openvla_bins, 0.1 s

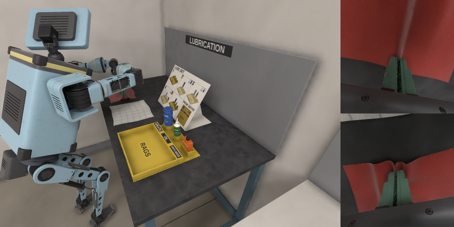R -370 -138 1361, 1 84 54, -89 25 -38, 2. L -464 -236 1516, 0 85 53, -90 24 -37, 3. Base. Camera 629, -1 -84 -53

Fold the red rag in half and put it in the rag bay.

128 122 125 128 128 128 0 128 123 124 127 128 129 0 128 128 128
